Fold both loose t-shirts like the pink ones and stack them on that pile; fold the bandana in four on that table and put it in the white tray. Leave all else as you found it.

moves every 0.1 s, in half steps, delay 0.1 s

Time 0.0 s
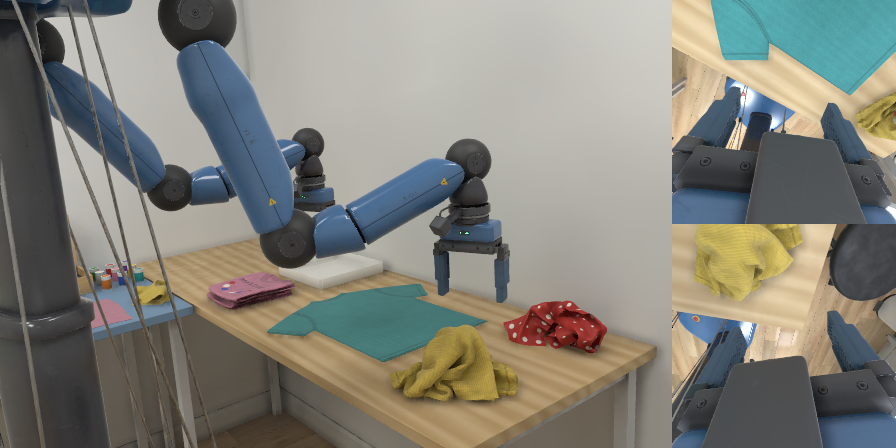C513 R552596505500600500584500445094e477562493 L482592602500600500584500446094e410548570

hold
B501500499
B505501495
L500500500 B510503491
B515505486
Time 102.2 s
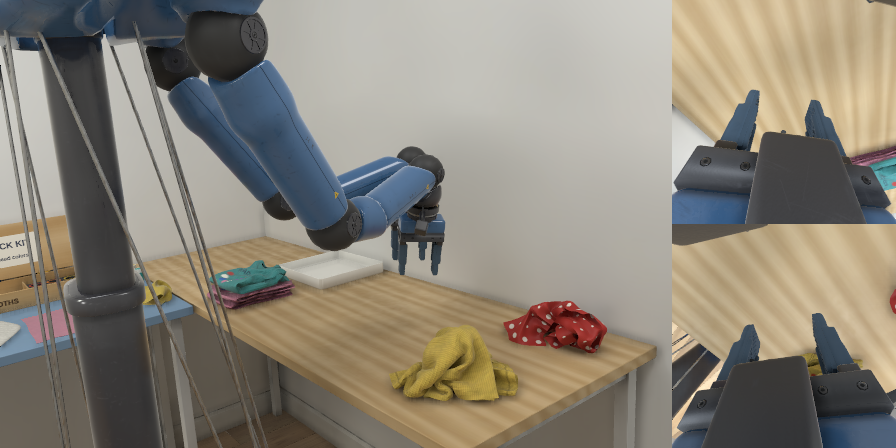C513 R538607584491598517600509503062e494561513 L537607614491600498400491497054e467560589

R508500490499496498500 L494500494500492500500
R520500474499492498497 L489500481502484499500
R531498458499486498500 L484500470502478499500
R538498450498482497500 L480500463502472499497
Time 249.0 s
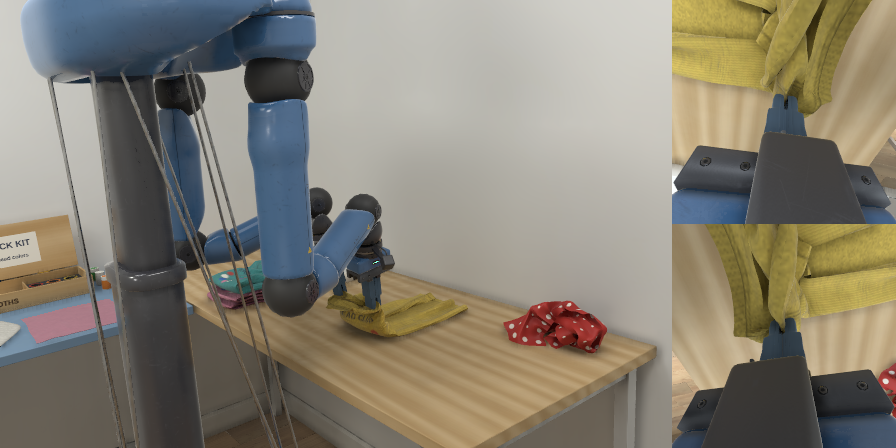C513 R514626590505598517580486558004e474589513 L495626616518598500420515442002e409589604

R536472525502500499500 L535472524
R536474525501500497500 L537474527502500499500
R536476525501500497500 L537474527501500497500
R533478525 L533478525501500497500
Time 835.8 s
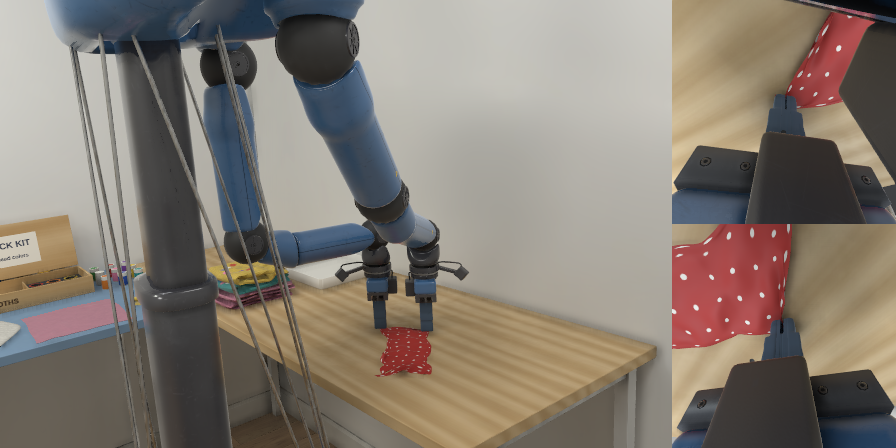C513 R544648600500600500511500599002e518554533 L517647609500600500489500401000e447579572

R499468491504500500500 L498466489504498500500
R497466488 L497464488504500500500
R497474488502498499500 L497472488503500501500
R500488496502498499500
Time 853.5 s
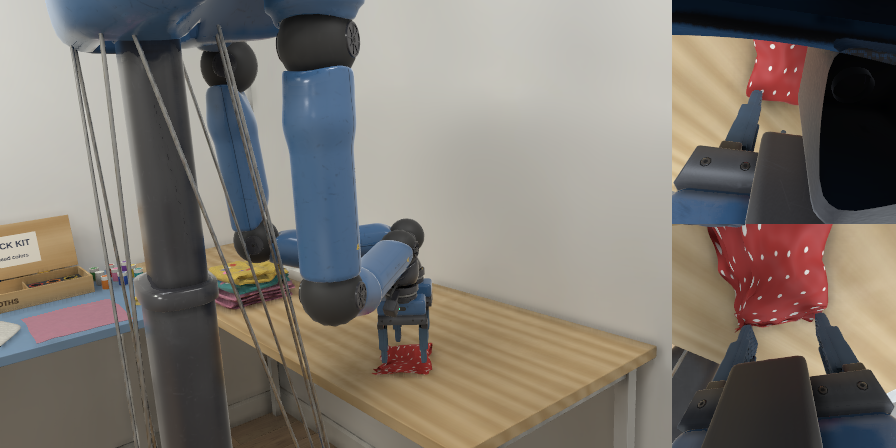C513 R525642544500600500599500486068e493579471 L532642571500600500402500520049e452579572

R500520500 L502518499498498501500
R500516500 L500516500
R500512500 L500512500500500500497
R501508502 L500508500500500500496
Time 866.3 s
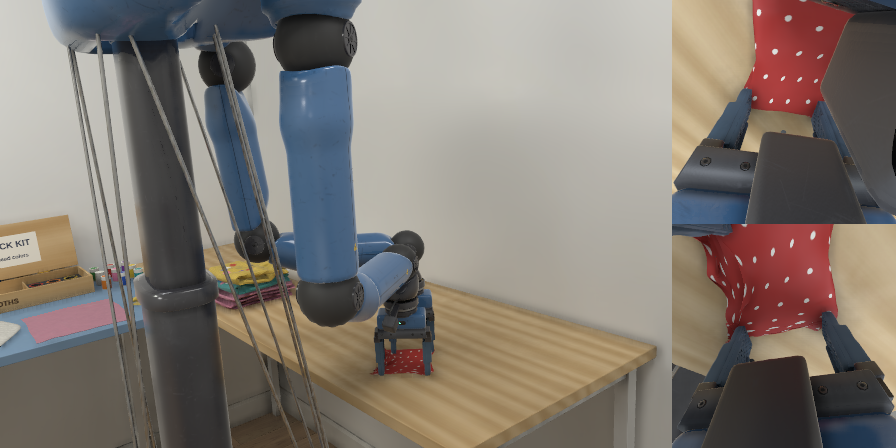C513 R525648544500600503599500485082e493579471 L532648571501600500401501511073e453579572

L492526510501500502504
R498526485 L491526512
L491526512503500501505
L489526513
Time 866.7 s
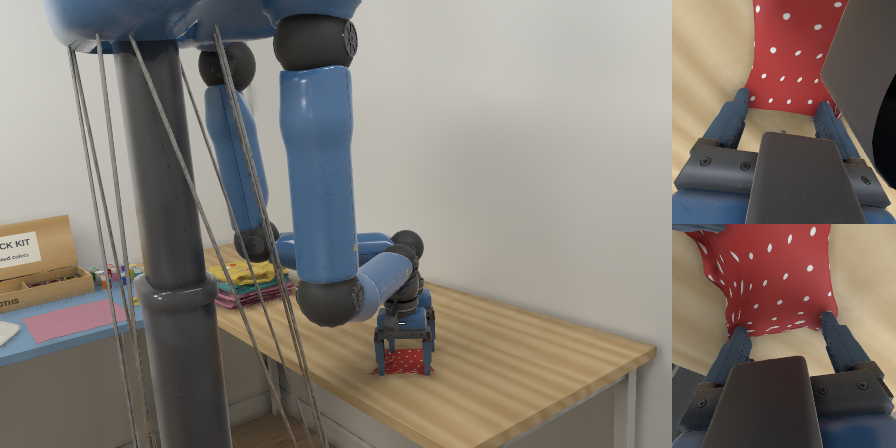C513 R525648544501600503599500485082e492579471 L532648572500600499401500510079e453579572

R500528484 L489526513503500501503
hold
R497528483 L492528510
L492528510
hold
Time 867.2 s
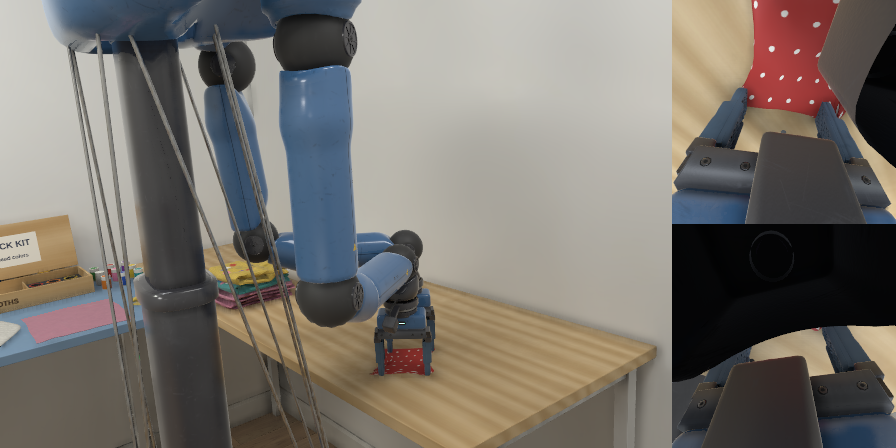C513 R525648544501600503599500485082e492579470 L531648572500600500401500510080e453579572

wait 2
L492528510501500502503
hold
R499528482491500501503 L491528512503500501505
R499530482491500501503
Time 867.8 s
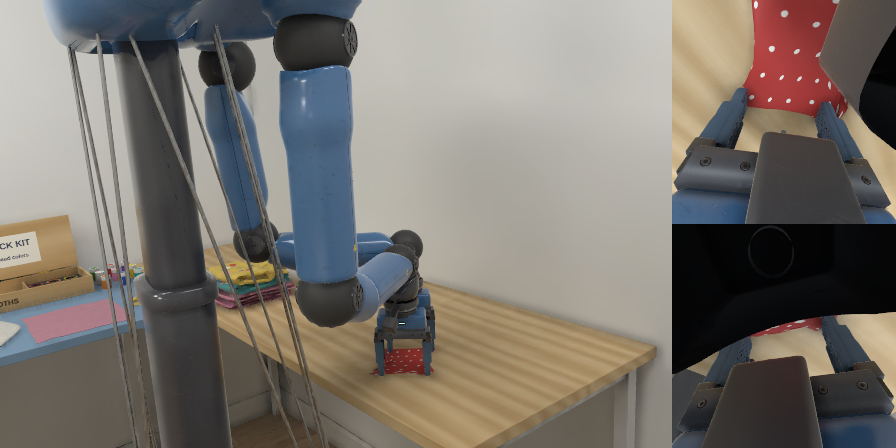C513 R525648544501600503599500485082e492579470 L531648572500600499401500511080e453579572

L489528513503500501504
R498530480 L489528513
L489528513503500501504
R498530480 L489530513
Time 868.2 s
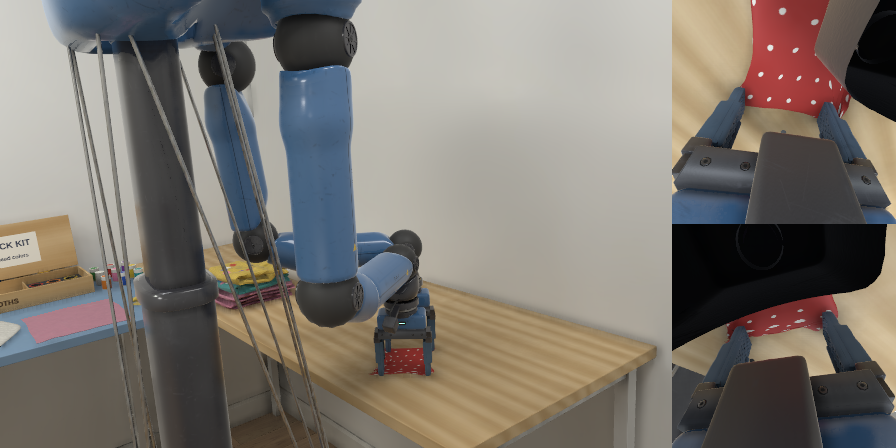C513 R525648544501600503599500485084e492579470 L531648573500600499401500511084e452579572

R498530480493500500503 L489528513503500501505
R498530480 L489528516
R498530480491498501503 L490528515502500499504
R498532480 L490528515
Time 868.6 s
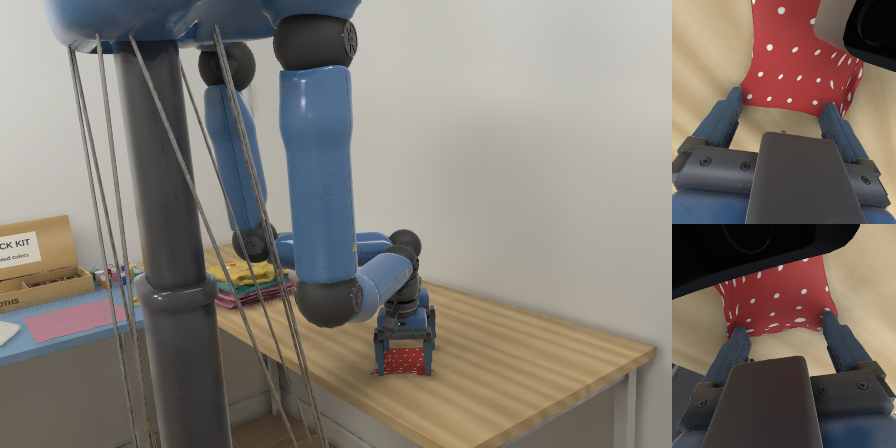C513 R525648544501600504599500484085e492579470 L530648574500600499401500510089e452579572

R498530480 L489528513503500501503
hold
R498530480 L491528512
hold
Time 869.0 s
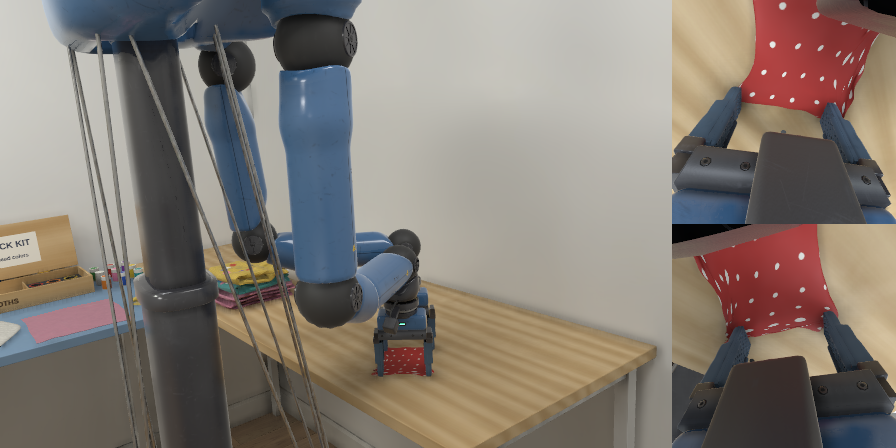C513 R525648543501600504599500485086e492579470 L530648575500600499400500510092e452579572

hold
hold
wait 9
R498518480 L490516511
R498502480 L490500511
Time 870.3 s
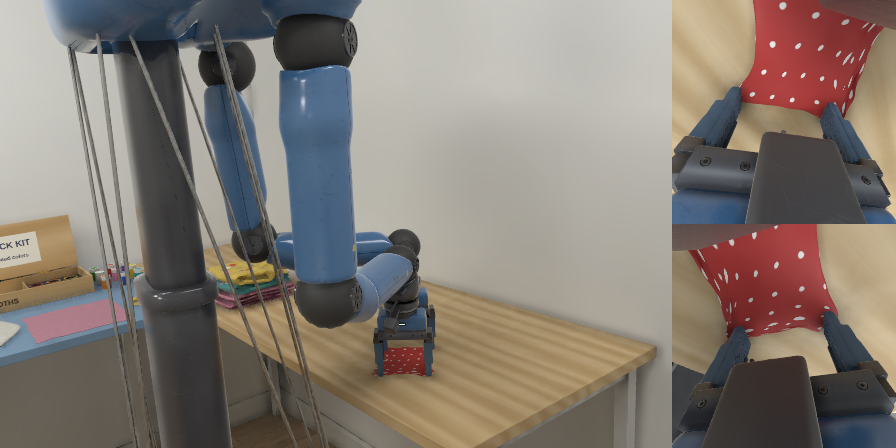C513 R525648543500600503599500485086e492579470 L530648575500600499400500510092e452579572

R501478486493492500500 L492476510502492499500
R508456493497480499500 L491454505502482499500
R513452495499474498500 L483452503502474499500
R517464493497470499500 L477464504500470500500
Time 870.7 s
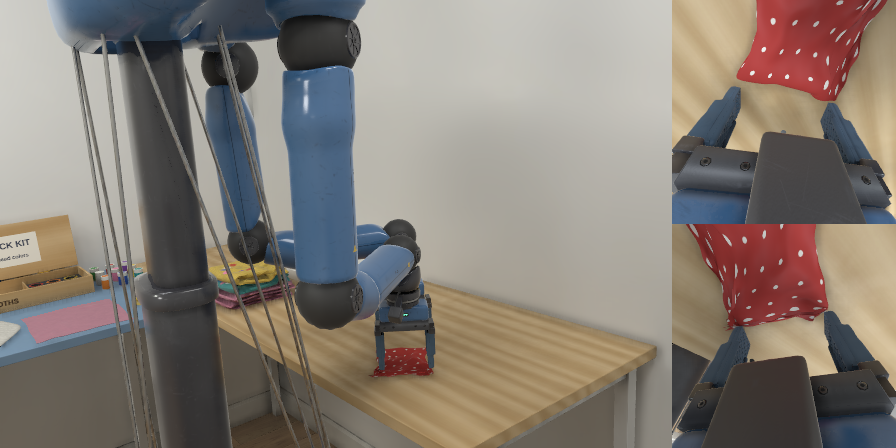C513 R526642541500600500600500495087e491579468 L528641577500600500400500501094e448580572

R519480496497468499500 L475480505501470502500
R522494501500468500500 L479494503501470502500
R523498503500468500500 L479500501500468500500
R521498504499468498500 L478500499500468500500
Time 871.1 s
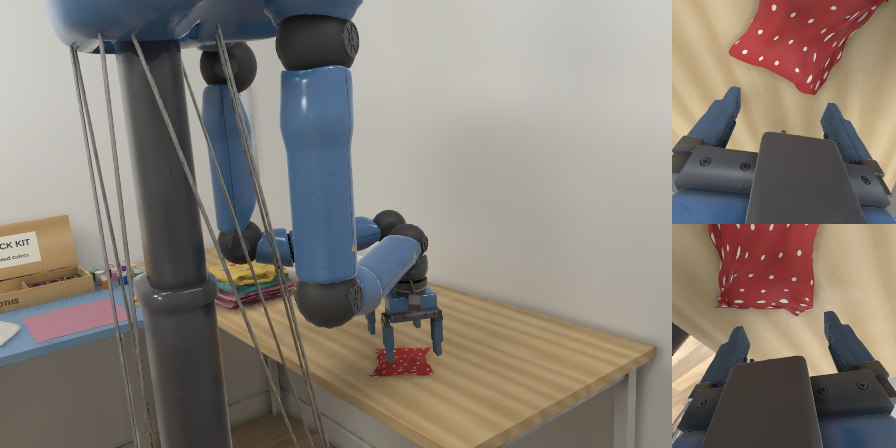C513 R530637540501600500598500519087e491579469 L523637577500600500403500477094e444579572

R518500503499468498500 L477500497500468500500
R516500504499468498500 L479500496500468500500
R516500507499468498500 L480500493500470500500
R517502509500468500497 L481500491500470500494
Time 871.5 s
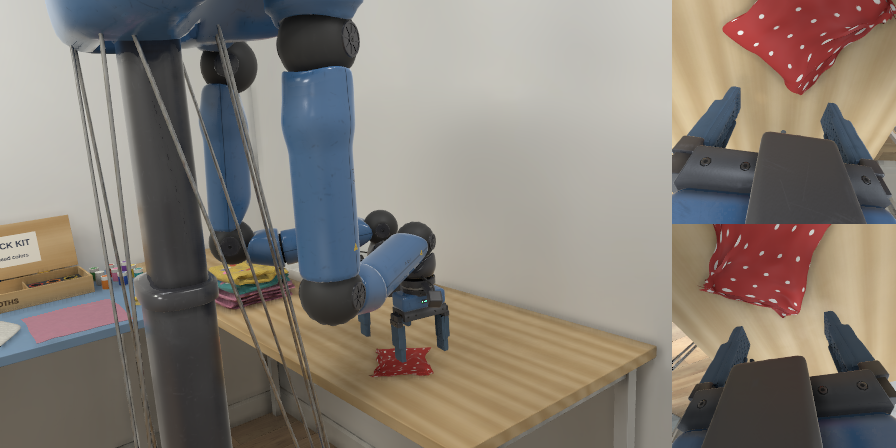C513 R534637541502600499590499543087e493579472 L518637577500600500411500454094e439579571

R516502511500468500500 L484502489500468500500
R515502514499468498493 L485504486501468502489
R512502516499468498500 L486502485500470500500
R510502517500468500490 L486502485500470500485
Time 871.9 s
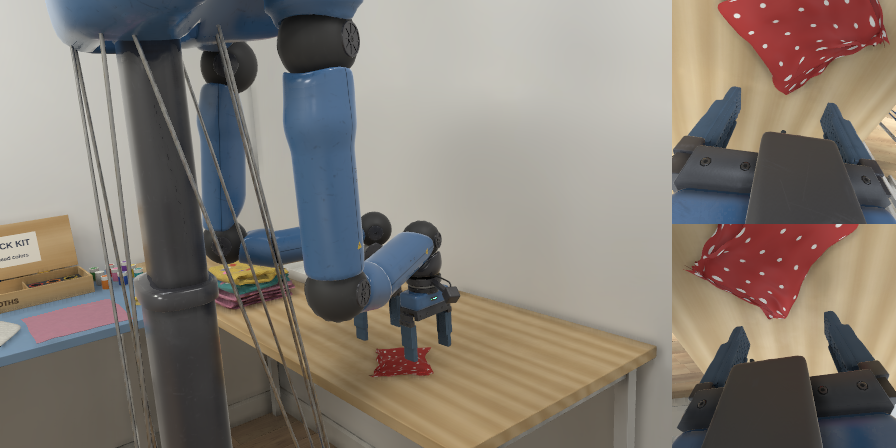C513 R538637544502600499577499564083e495579475 L514637574499600501425500434086e435578571

R510502517500468500500 L487502482500468500500
R509502520499468498497 L487504482500468500496
R507502519499468498500 L490504483498470501500
R506502518500468500500 L494502485498470501500
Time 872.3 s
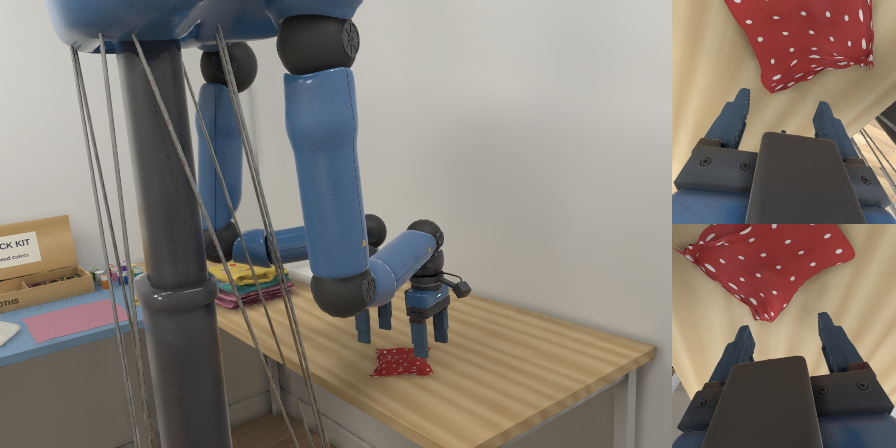C513 R540638548503600499558499581074e497579479 L512638570499600501443500418074e432578572

R503504517500468500500 L495502484500468500500
R500504516500468500500 L495504484500468500500
R499504517499468498500 L497504483500470500500
R497504518499468498500 L500506481500470500500
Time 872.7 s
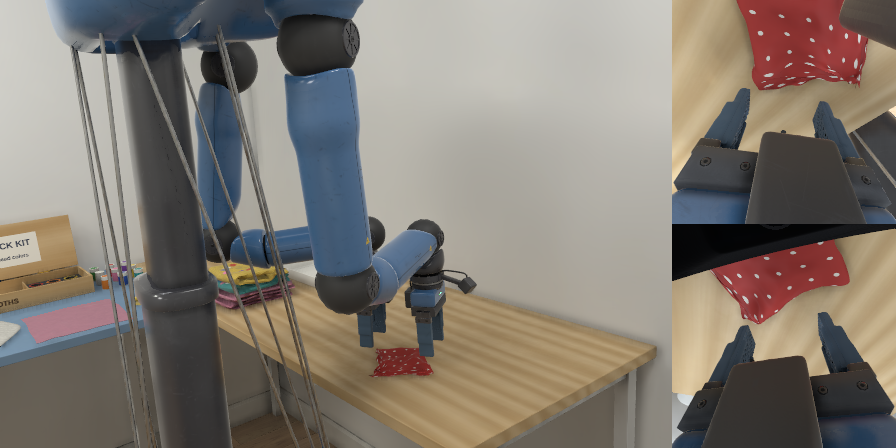C513 R540638552503600500536499593074e499579482 L511638567499600500465500406074e431578573

R494504517500470500500 L501506483500472500500
R496504516500476500500 L504504486500476500500
R495504512500482500500 L503502489500482500500
R496502509500488500500 L502502492500488500500
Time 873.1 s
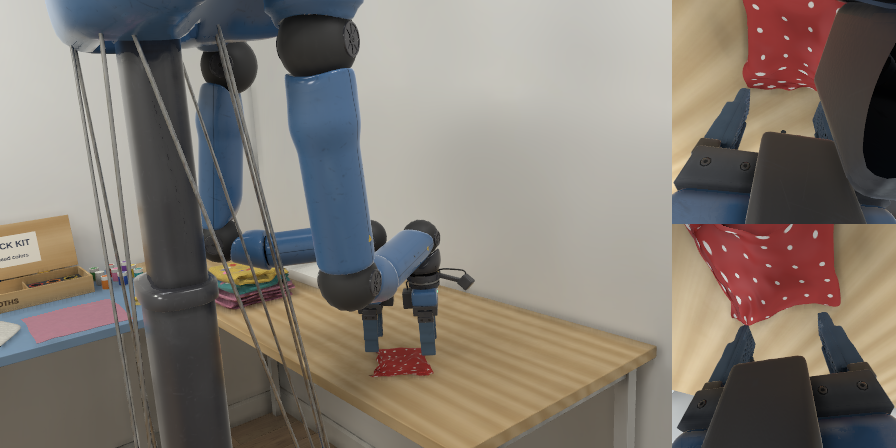C513 R539639555504600500516500599074e500579485 L511639563499600501484500401074e432578574

R498502504500494500500
R500500500500498500500 L502500499500498500500
hold
hold
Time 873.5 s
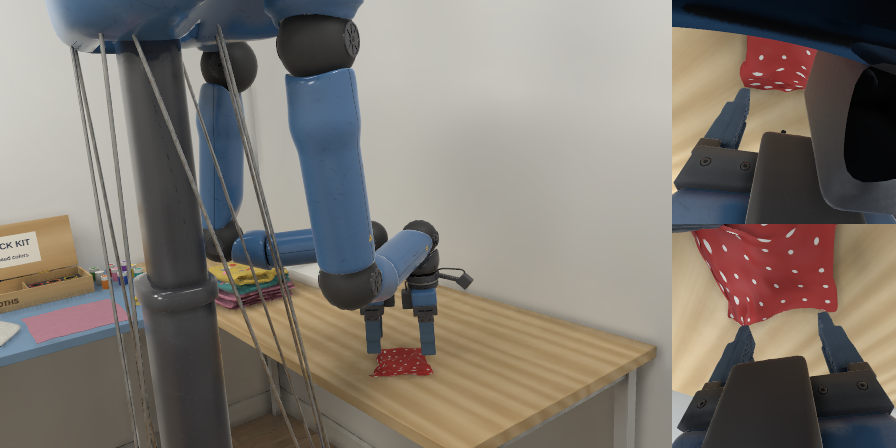C513 R539639556504600500512500599074e500579485 L511639563499600501488501401074e433578574

R501504502 L501504497
R500508504499500503500 L504508495
R501512506 L508512493497500499500
R502514508500500504500 L508516493
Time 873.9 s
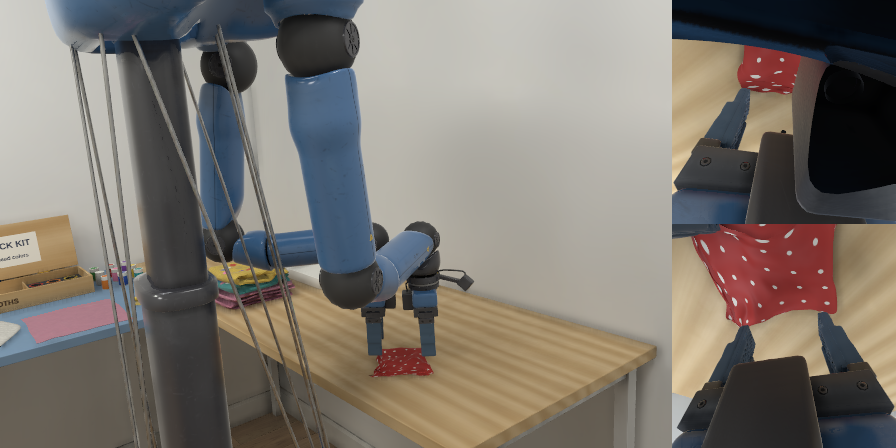C513 R539640557503600500512500599074e500578486 L512640562499600501488501401074e433578574

R501516506 L504518495
R502516503501498502500 L503518498
R500516500501498502500 L502516499
R498514501 L500514500
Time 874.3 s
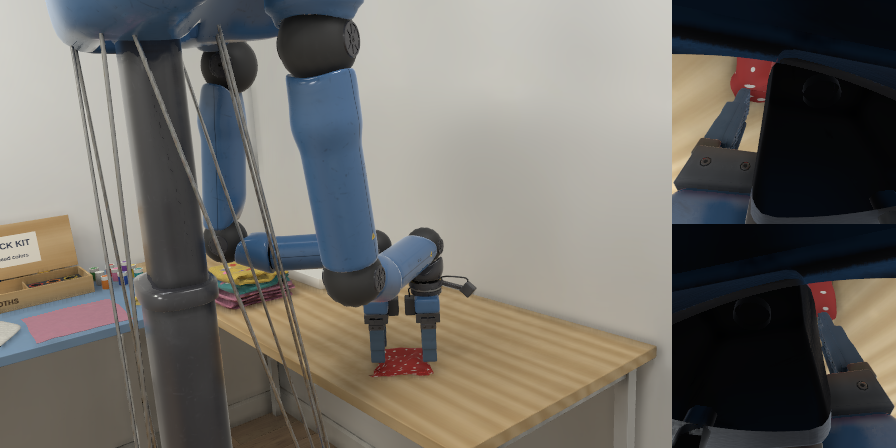C513 R540644558500600500511500599074e501578488 L513644561499600499488499401074e435578574

R498512501 L500510500
R500508500 L500508500
hold
R499502498
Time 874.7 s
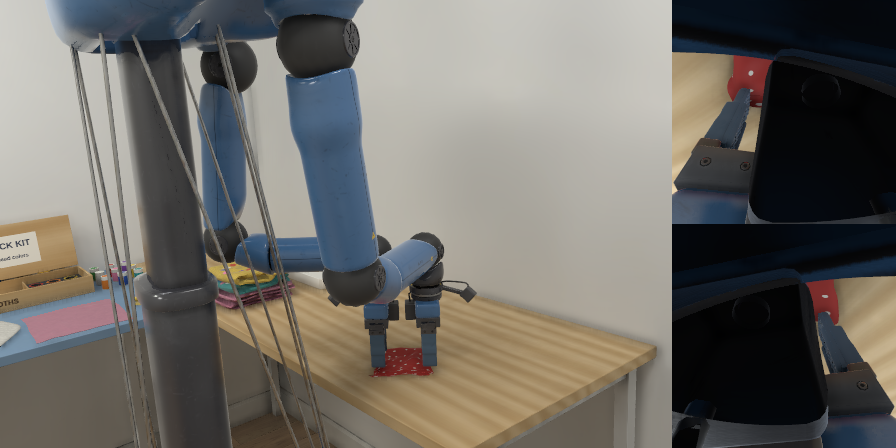C513 R539647558500600500511500599074e502578488 L513647561499600499488499401074e435578574

hold
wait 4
L499500498
hold
hold
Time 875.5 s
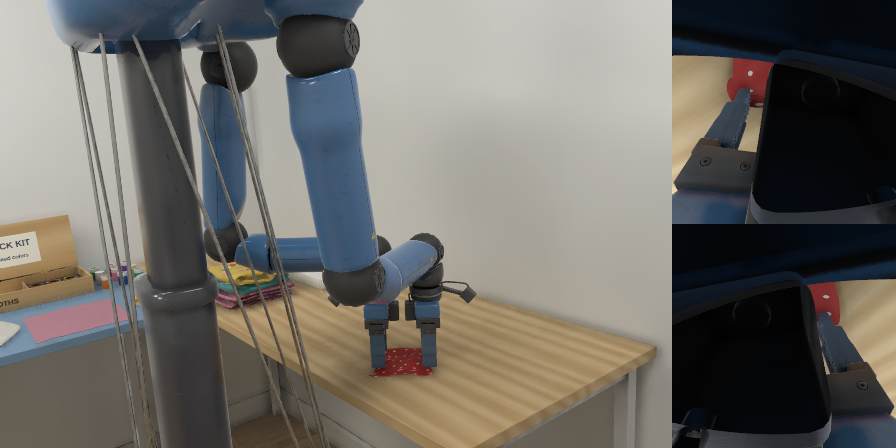C513 R539647558500600500511500599074e501578488 L513647561499600499488499401074e435578574

hold
R500504500 L500504500
R501514502 L500512500
R501516502 L501518502
R500516500 L500516500
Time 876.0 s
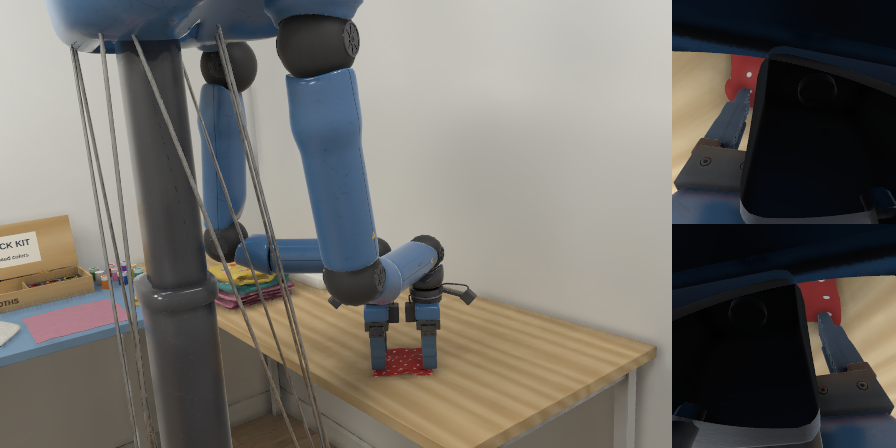C513 R539648558500600500511500599074e502578488 L513648561499600499488499401074e435578574

R500520500 L498518501500498500500
R500522500 L499520503
L499522503
R500524500
hold
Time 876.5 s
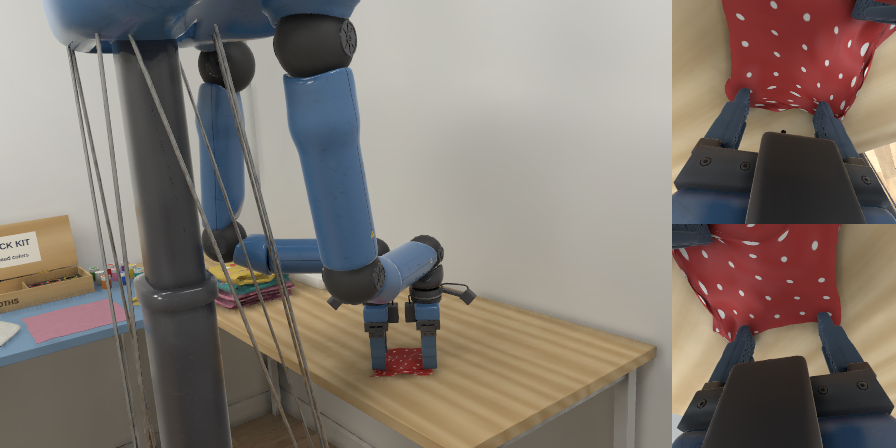C513 R539648558500600500511500599074e502578489 L513648561501600500489500401074e435578574

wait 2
R502524499 L497524502
R502524499500500500503 L497524502499500503503
R504524500 L495524503500500504503
R506526499 L492524502
L490524503
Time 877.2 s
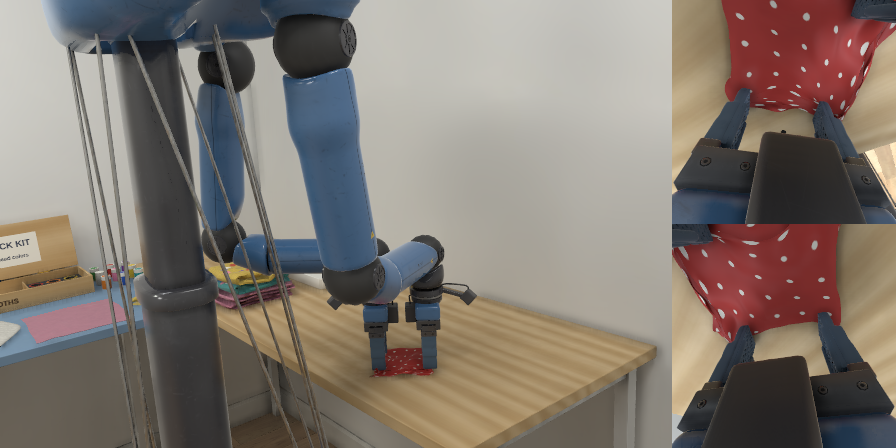C513 R539648558500600500511500599074e502578489 L513648561501600500489500401074e435578574

R508524498499500498503 L490524503500500504505
R510524497 L488526503
R511524496500500496503 L486526504500500507506
R511526496 L484526505
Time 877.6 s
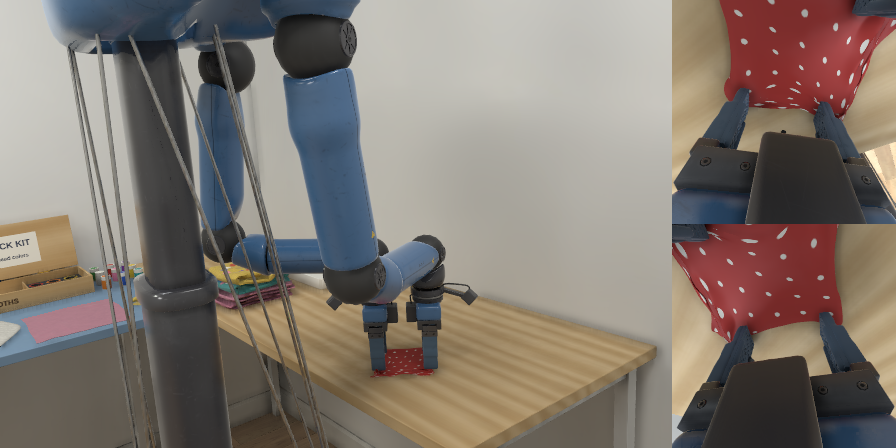C513 R540648558499600500511500599079e503578490 L513648561502600499489500401076e435578574

R511526496 L484528505501500506503
R514526496 L484528505500500507500
R514524496500502496503 L482528506501500509500
R513524495 L482528506
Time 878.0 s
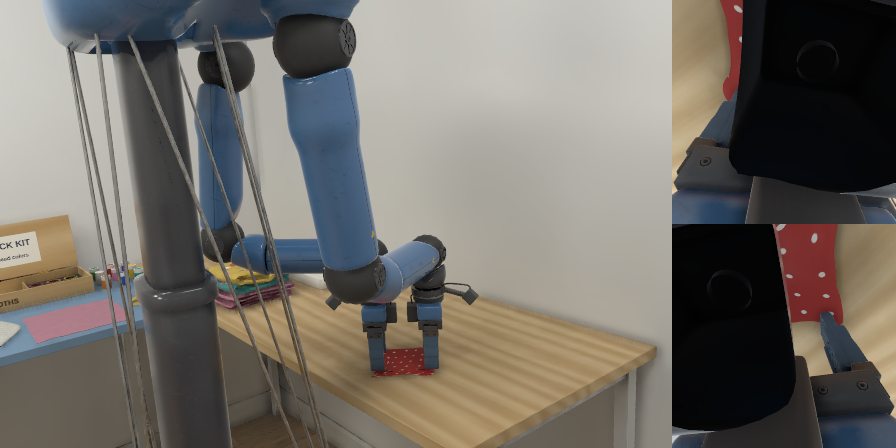C513 R540648558500600500511500599080e503578490 L513648561502600500489500401080e434578574

R513526495 L482530506
hold
hold
L481530504501500509503
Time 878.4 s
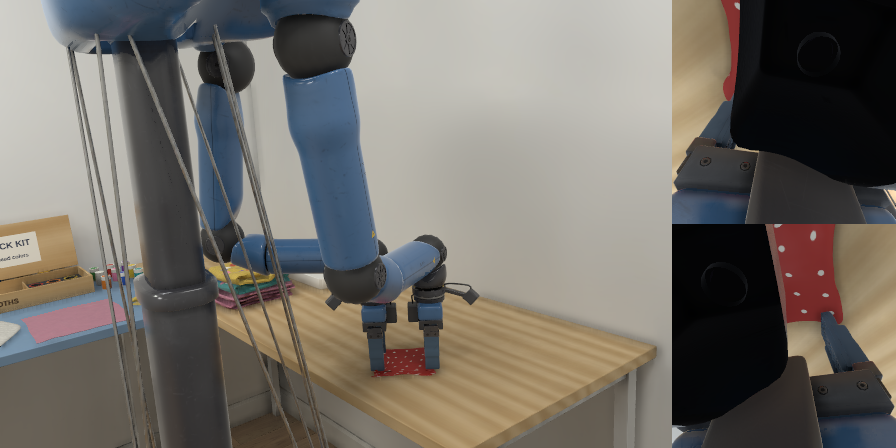C513 R541648558500600500511500599080e503578490 L513648561502600500489500401080e434578574

L480530505
R513526495500500496503 L480530505501500509504
R513528495 L480532505
R516528495500500496504 L480532505502500511503
L478532506
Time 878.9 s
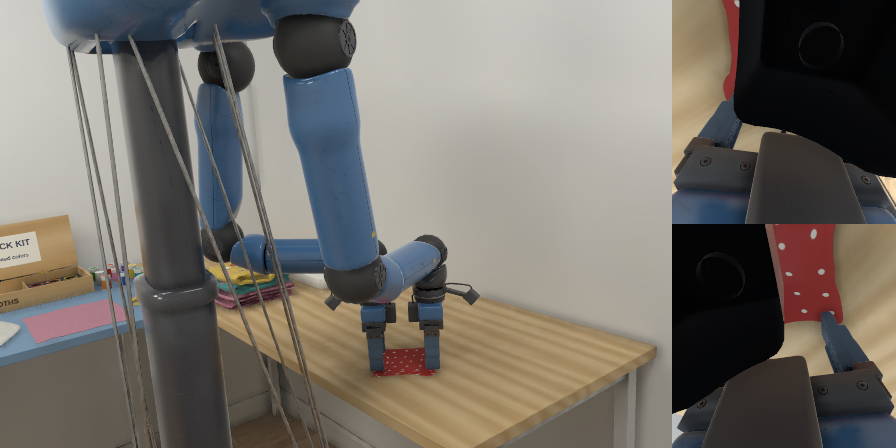C513 R541648558500600500511500599081e503578490 L512648561502600500489500401082e434578574

R515526494499500494503 L478532506502500511503
R515528494
R516528495499500494503 L475532505502500511503
R518528494
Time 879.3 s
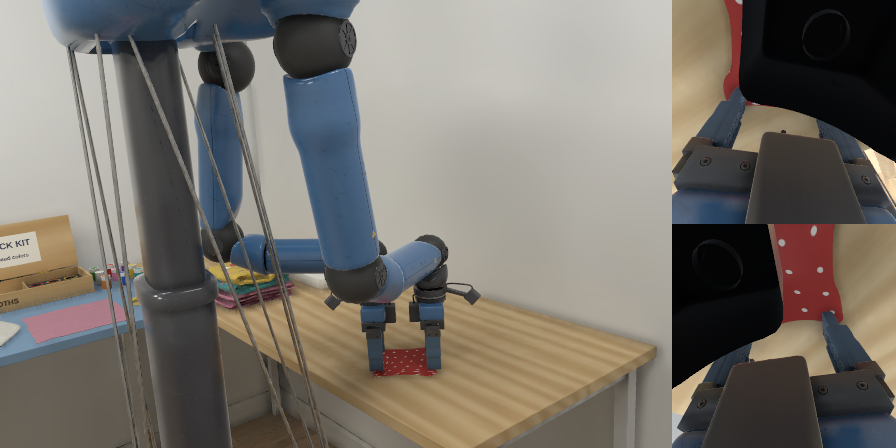C513 R541648558500600500511500599083e503578490 L512648561501600500489500401084e434578574

R518528494499500494503 L475532505500502512504
hold
R518528494499502494503 L476534507
hold
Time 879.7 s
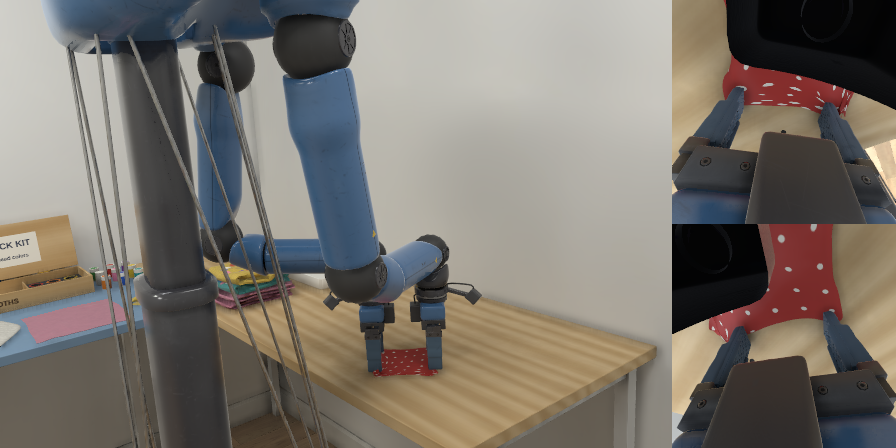C513 R542648558500600500511500599085e503577490 L511648561501600500488500401087e433578574

R515528494
L475534508
hold
hold
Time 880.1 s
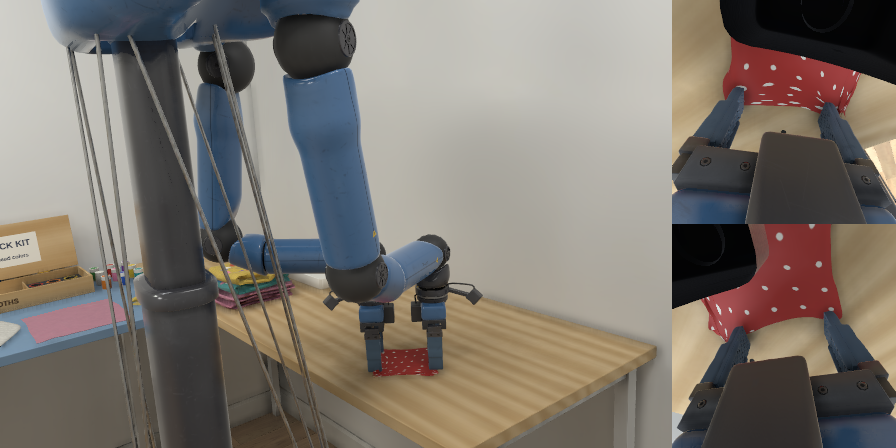C513 R542648558500600500512500599087e504577491 L511648561501600500488500401087e433578574

hold
R515528494
R515530494 L476534507501498513500
L474534506501498513503
R517530493
R518530494499498494503 L472536507
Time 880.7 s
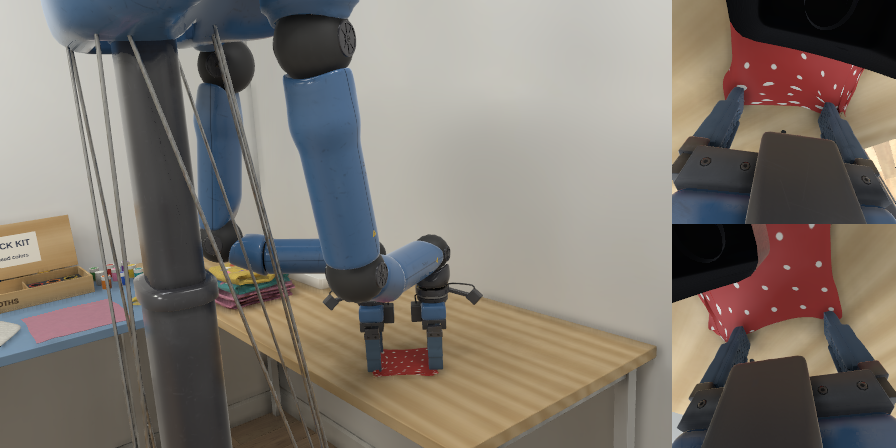C513 R542648558500600500511500599087e504577491 L511648561501600500489500401087e433578574

R519530493 L472536507501500513500
R519530493499500491504 L472536507501500513504
L472536507501500513500
R517530493 L472534507
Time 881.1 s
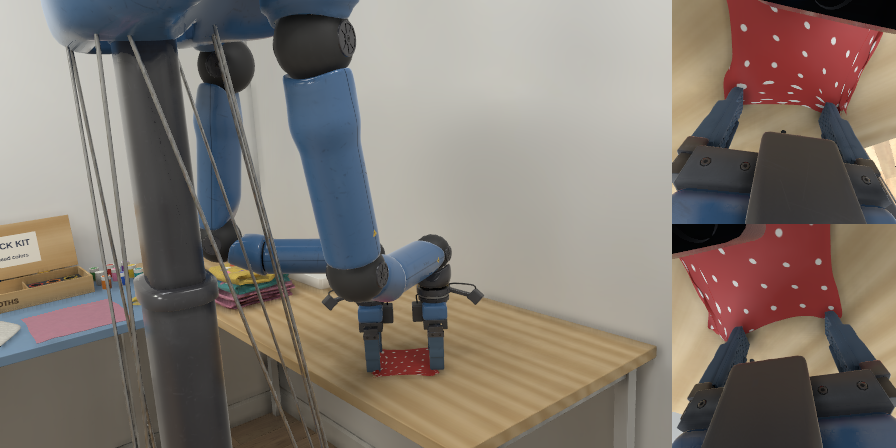C513 R543648558500600500511500599089e504577491 L510648561501600500489500401089e433578574

L472536507
R517530493
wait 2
R512528493500500496500 L476532507
R510522494 L481528507502500511500
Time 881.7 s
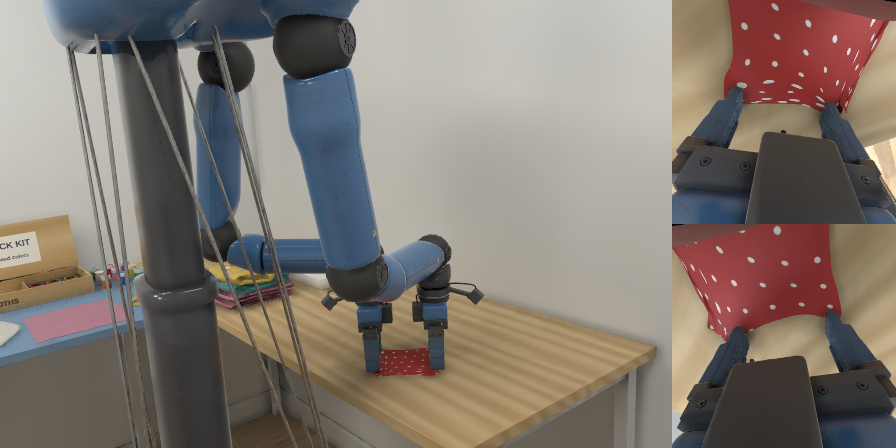C513 R543648558500600500511500599089e504577491 L510648561501600500489500401089e432578574

R508516493500498496500 L487520505500500507500
R503508494499498498500 L491512505500500504500
R501496495 L493500504
R502482496501500497500 L495486503
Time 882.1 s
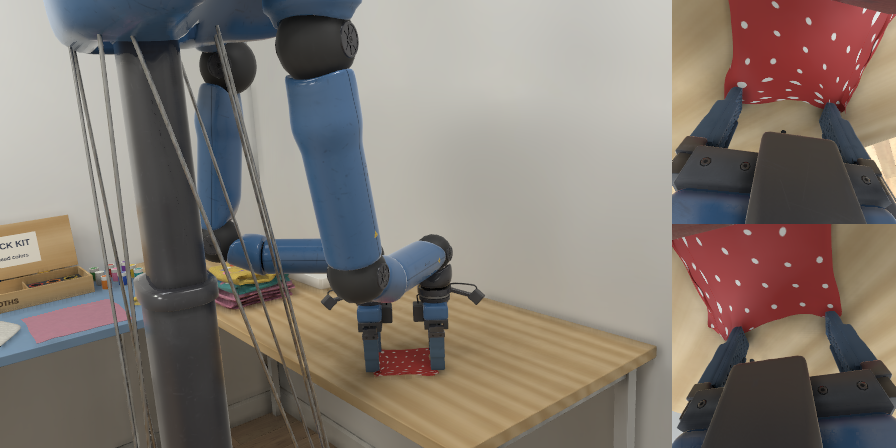C513 R543648558499600500511500599090e504578490 L510648561501600500489500401090e432578574

R500466500 L498468501
R500458500 L497460499
R500462500 L497464499500500500500
R500474500 L500474500
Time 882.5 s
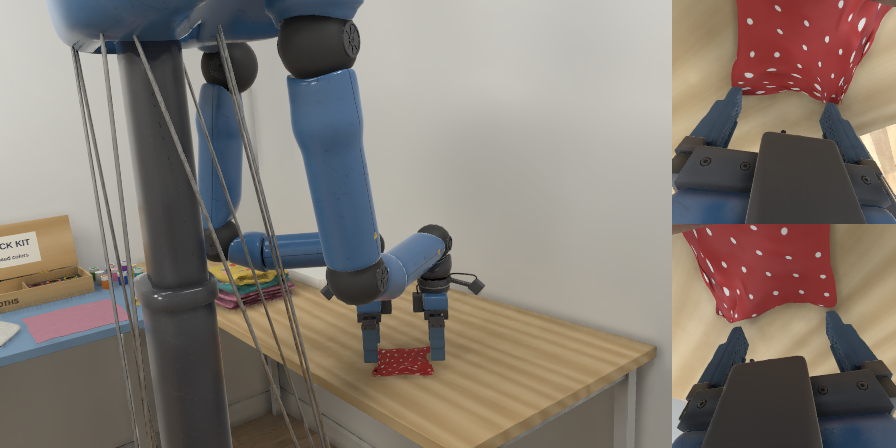C513 R543641557500600500511500599091e503578489 L509642561499600500489500401091e431578574

R500488500 L500488500
L500498500
hold
hold
